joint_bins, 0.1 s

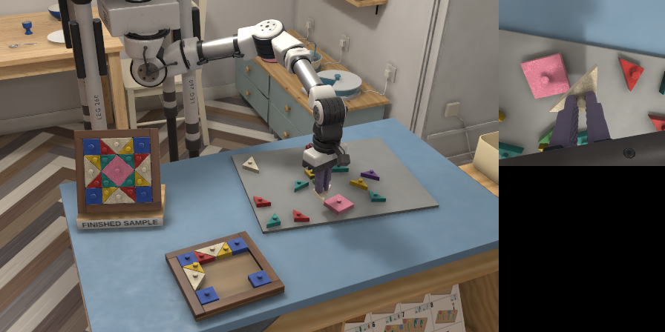R joints -71 105 104 81 73 80 -20, 742 315 83, 0 0 -100, 24 -97 0, 11. Torso joints 676. Base. Camera 1786 -343 936, -77 33 -54, 39 92 1

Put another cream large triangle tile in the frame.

138 127 127 125 128 129 134 0 128 128 128 128
